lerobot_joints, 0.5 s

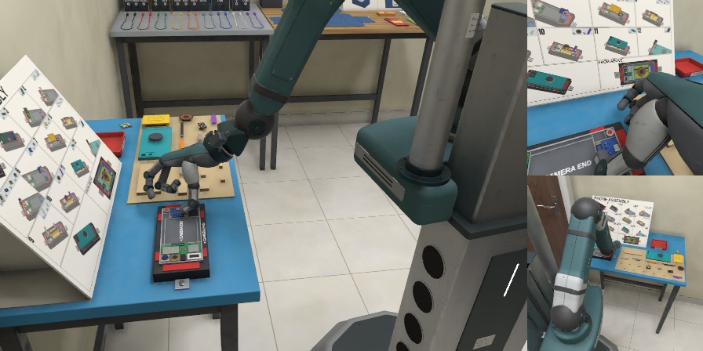R joints -80 39 118 -27 50, 125 591 40, -39 45 -80, 74 68 2, 44, tips 13 4 114, 15 82 113, 6 43 74. Torso joints 600. Base. Camera -597 629 542, 81 -26 -53, -29 -96 3
{"j1.pos": -80.3, "j2.pos": 38.5, "j3.pos": 117.6, "j4.pos": -27.0, "j5.pos": 50.2, "grip.pos": 45, "thumb_x.pos": 12.7, "thumb_y.pos": 4.1, "thumb_z.pos": 114.5, "index_x.pos": 15.1, "index_y.pos": 82.0, "index_z.pos": 113.1, "middle_x.pos": 6.4, "middle_y.pos": 43.3, "middle_z.pos": 73.7, "t1.pos": 599.6, "forward.pos": 0.0, "left.pos": 0.0, "turn_left.pos": 0.0}

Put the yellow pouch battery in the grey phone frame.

{"j1.pos": -80.1, "j2.pos": 39.1, "j3.pos": 119.5, "j4.pos": -32.8, "j5.pos": 57.0, "grip.pos": 39, "thumb_x.pos": 15.0, "thumb_y.pos": 10.4, "thumb_z.pos": 112.3, "index_x.pos": 15.1, "index_y.pos": 82.2, "index_z.pos": 113.1, "middle_x.pos": 6.4, "middle_y.pos": 43.4, "middle_z.pos": 73.8, "t1.pos": 599.7, "forward.pos": 0.0, "left.pos": 0.0, "turn_left.pos": 0.0}
